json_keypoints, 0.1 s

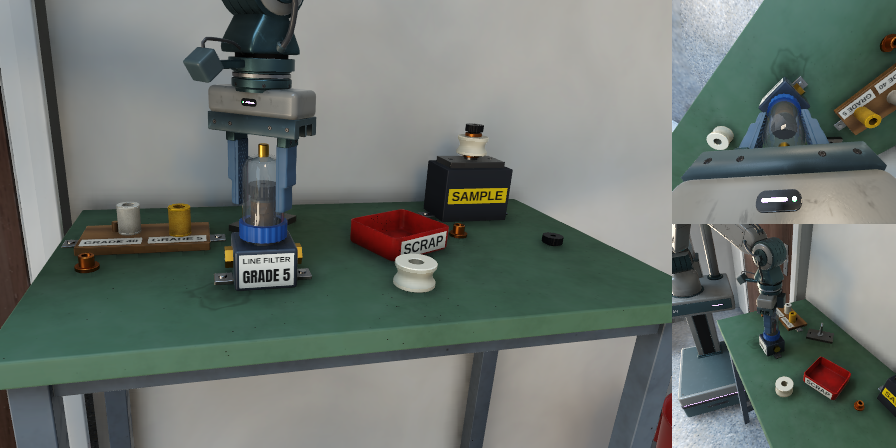R 590 291 104, 0 0 -100, -85 53 0, 48. Camera 605 -288 266, 12 94 -32, 99 -11 5
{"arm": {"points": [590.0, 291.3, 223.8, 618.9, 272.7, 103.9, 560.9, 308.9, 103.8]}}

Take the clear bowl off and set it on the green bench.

{"arm": {"points": [589.2, 293.3, 226.7, 617.4, 290.4, 106.5, 559.4, 296.0, 106.9]}}
